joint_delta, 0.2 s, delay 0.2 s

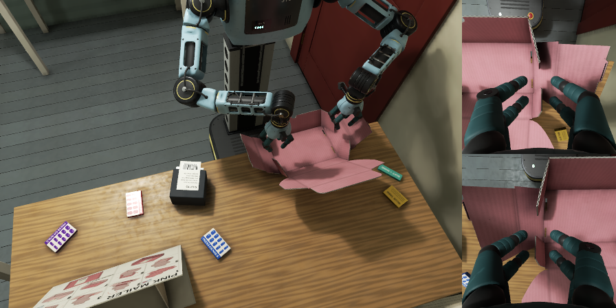R joints 53 25 -64 99 58 -101 -29, 448 -71 127, 0 0 -100, -4 100 0, 33, tips 19 -25 131, 19 25 131, -19 25 131, -19 -24 131. L joints 53 54 -66 114 68 -92 -32, 420 206 126, 0 0 -100, -4 100 0, 34, tips 19 25 131, 19 -25 131, -19 -25 131, -19 25 131. Torso joints 738. Base. Camera 1014 -391 1140, -48 13 -87, 26 97 0

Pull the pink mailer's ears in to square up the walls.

R481501485480480533487490t500506499i500491498m500491498r500509498 L500500500500500500500499i500500500
